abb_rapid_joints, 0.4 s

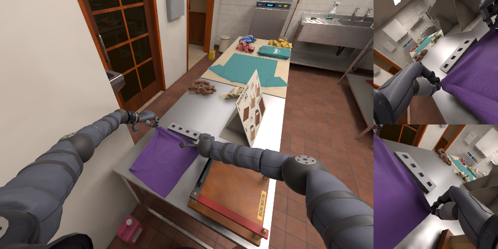R joints 66 2 -107 63 22 -52 91, 628 59 29, 16 2 -99, 98 11 16, 0, tips 13 43 125, 20 51 126, 6 45 63, -10 43 56, -22 42 51. L joints 56 35 -67 28 139 -43 -88, 700 354 52, 25 -20 -95, -75 58 -32, 0, tips 15 -43 124, 24 -49 125, 6 -51 126, -10 -43 56, -22 -42 51. Torso joints 801. Base. Head 14 45. Camera 129 21 695, 69 17 -71, 24 -97 0
T_ROB_R: MoveAbsJ [66.4,2.3,-106.9,62.5,22.0,-51.7,90.8], vmax, fine, tool0;
T_ROB_R: g_MoveTo 0.0;
T_ROB_R: Set_thumb [13.4,42.6,125.1];
T_ROB_R: Set_index [19.6,51.4,125.8];
T_ROB_R: Set_middle [6.4,44.7,62.7];
T_ROB_R: Set_ring [-10.4,42.8,55.6];
T_ROB_R: Set_little [-22.1,42.1,50.5];
T_ROB_L: MoveAbsJ [55.9,35.1,-67.1,28.2,138.8,-42.9,-87.7], vmax, fine, tool0;
T_ROB_L: g_MoveTo 0.0;
T_ROB_L: Set_thumb [14.8,-43.2,124.3];
T_ROB_L: Set_index [23.6,-48.6,124.9];
T_ROB_L: Set_middle [6.0,-50.8,125.8];
T_ROB_L: Set_ring [-10.0,-43.5,55.7];
T_ROB_L: Set_little [-21.8,-41.7,50.6];
Set_torso [800.8];
Set_base [0.0,0.0,0.0];
Set_head [14.0,44.9];

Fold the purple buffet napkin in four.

T_ROB_R: MoveAbsJ [65.8,1.6,-106.9,60.5,21.6,-50.9,90.6], vmax, fine, tool0;
T_ROB_R: g_MoveTo 0.2;
T_ROB_R: Set_thumb [16.0,55.7,120.2];
T_ROB_R: Set_index [18.9,36.9,119.8];
T_ROB_R: Set_middle [6.4,44.8,63.1];
T_ROB_R: Set_ring [-10.5,42.9,55.3];
T_ROB_R: Set_little [-21.5,41.7,50.9];
T_ROB_L: MoveAbsJ [55.1,33.9,-64.7,26.4,139.3,-42.7,-89.8], vmax, fine, tool0;
T_ROB_L: Set_thumb [15.9,-54.8,120.2];
T_ROB_L: Set_index [22.4,-43.5,123.2];
T_ROB_L: Set_middle [5.6,-44.7,122.7];
T_ROB_L: Set_ring [-10.2,-43.7,55.5];
T_ROB_L: Set_little [-21.4,-41.7,50.6];
